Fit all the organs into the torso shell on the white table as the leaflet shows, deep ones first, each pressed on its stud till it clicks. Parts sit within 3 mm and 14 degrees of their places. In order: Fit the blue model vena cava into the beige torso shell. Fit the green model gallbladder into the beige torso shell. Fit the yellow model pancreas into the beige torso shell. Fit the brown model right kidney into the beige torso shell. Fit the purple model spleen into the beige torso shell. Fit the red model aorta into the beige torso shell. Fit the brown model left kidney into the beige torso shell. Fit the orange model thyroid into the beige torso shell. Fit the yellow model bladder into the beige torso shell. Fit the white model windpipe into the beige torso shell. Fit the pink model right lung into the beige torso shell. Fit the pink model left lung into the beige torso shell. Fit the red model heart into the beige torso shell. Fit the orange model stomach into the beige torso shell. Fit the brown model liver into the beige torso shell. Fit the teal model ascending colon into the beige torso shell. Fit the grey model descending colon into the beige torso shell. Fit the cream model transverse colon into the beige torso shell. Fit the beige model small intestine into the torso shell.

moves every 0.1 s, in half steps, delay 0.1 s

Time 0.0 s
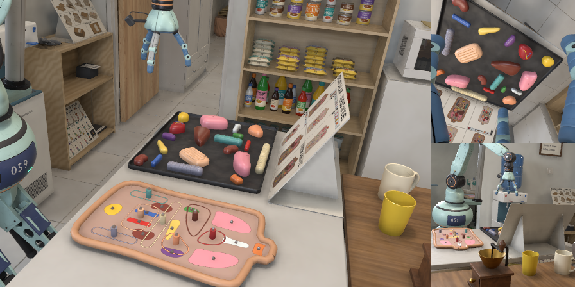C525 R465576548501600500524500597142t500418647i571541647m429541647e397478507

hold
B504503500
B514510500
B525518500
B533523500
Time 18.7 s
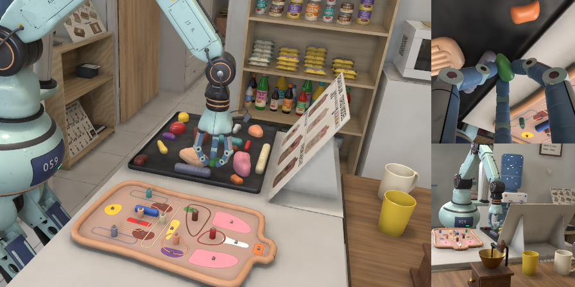C525 R506626490500600501473501404018t500484646i517509647m486507646e446501495

R469500403497582501500
R470504406499580502500
R471508407500578500500
R473512412497574501500
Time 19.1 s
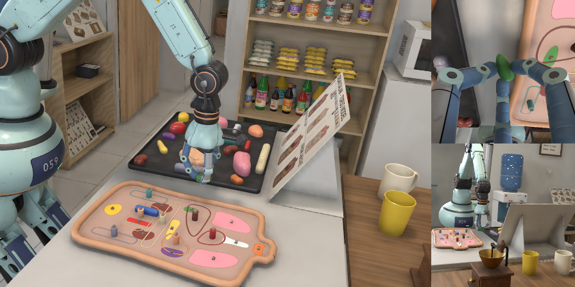C525 R500627472500600501427501432018t500484646i517509647m486507646e444500488

R476514425497564501500t500503499m509500497
R483512446497546501500
R489508465500530500500
R495504484500514500500
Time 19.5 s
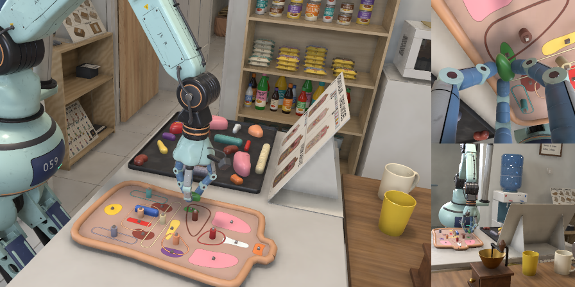C525 R495630457500600500405500469018t500484646i518509647m487508647e443502480

hold
Ri489496495
hold
R502500501
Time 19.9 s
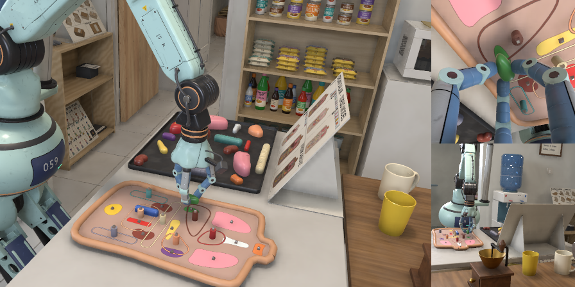C525 R495630456500600500404500473018t500484646i517510647m486508647e443502479

R504508502
R505516503
R505518503m508499497
R502518501
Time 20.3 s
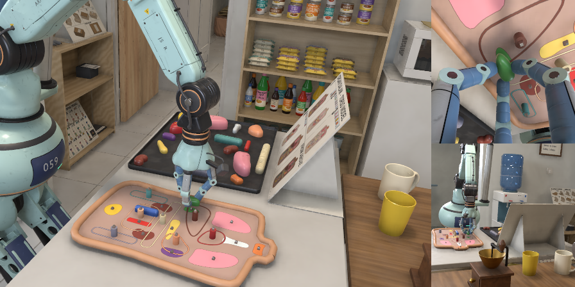C525 R496632456500600500404500472018t500484646i517510647m486508647e444503479

R500518500
R500516500t501503499
R500512500t501503499
R500510500t501503499
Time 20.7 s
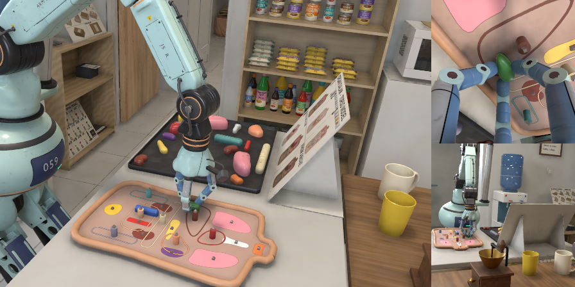C525 R496636456500600500404500472018t500484646i517510647m486508647e446506478

R500508500t501502499
R500508500t501502499
Rt501502499
Rt501502499
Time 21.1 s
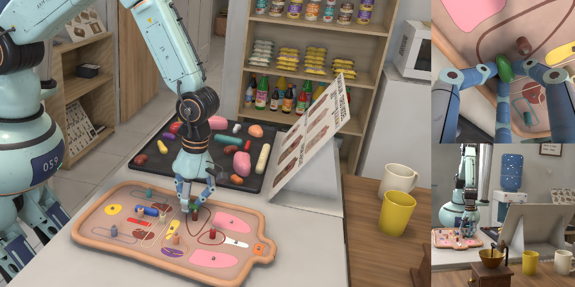C525 R496637456500600500404500472018t500484646i517510646m486508647e446506478

Rt501502499
hold
Ri492496496m507499497
R501506498t500501500i497499499m502500499
R502502496t500499500i501501500m499501500
R501490498t500496500i503502500m497502500
R499474502t500494500i504502500m496503500
R497454510500490500500t500494500i504502500m494504499
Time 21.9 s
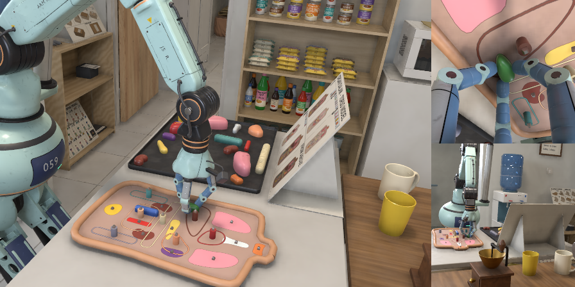C525 R496635456500600500404500472023t500481646i519512646m484509647e445505478

R494444521500476500500t500493501i504502501m493504500
R488454537500456500500t500493501i505502500m493504500
R482472552500440500500
R481488562502428501500t500497500i502501500m498501500
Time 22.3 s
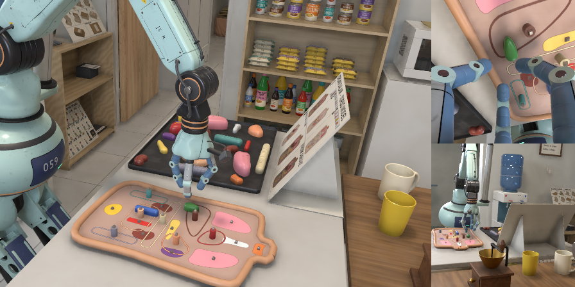C525 R494626461500600500411500455037t500474646i523514647m477513646e441498482

R480496569502418501500
R479500568500416500500
R478500570500416500500
R478500570502418501500
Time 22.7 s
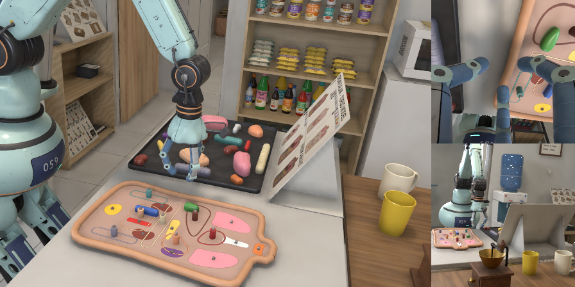C525 R489624477500600499459500409042t500471646i525515647m475514646e437493491

R478500570502418501500
R478500570502416501500
R478500570502416501500
R478500570502416501500
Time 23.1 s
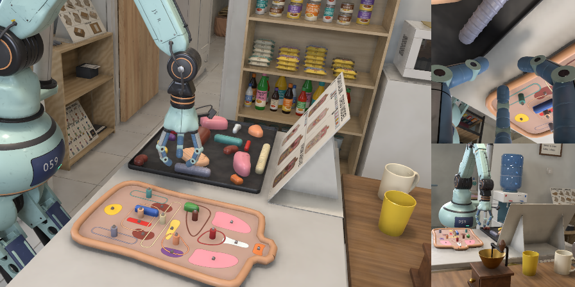C525 R485624491500600499513499401042t500471646i525515647m475514646e435491496

R478500570502416501500
R478500570502416501500
R478500570502418501500
R478502570503418499500
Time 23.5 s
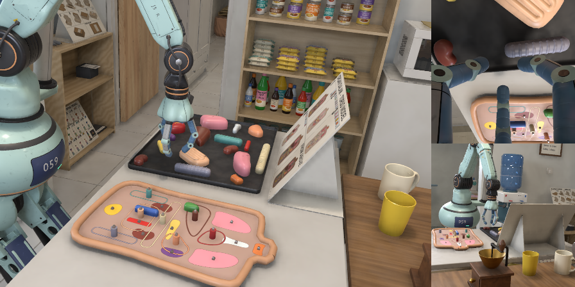C525 R480624506500600499571500429042t500471646i525515647m475514646e433489503

R478504570502416501500
R478506570502416501500
R479508568502420501500
R481510562502426501500
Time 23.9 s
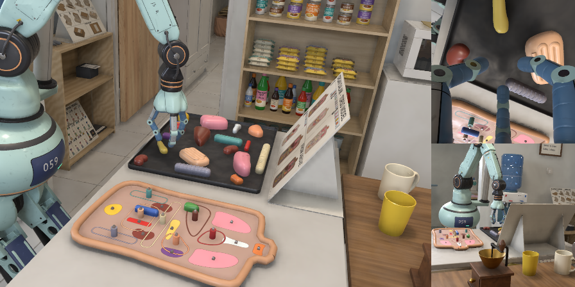C525 R475625522500600500599500486042t500471646i525515647m475514646e432488510

R483512554502434501500
R486510540502452501500
R492506525502470501500
R496502512500486500500
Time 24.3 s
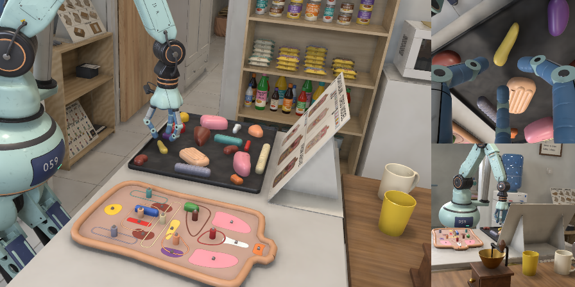C525 R472627534500600500594500534042t500471646i525515647m475514646e433489516

hold
hold
R500520500503500499500
R500540500
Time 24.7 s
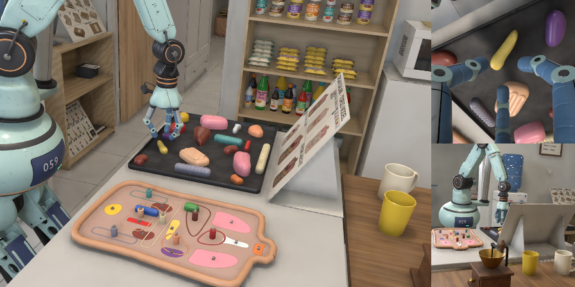C525 R471627535500600500592500540042t500471646i525515647m475514646e433489517

R500544500
R500536500
R500526500
R501518498
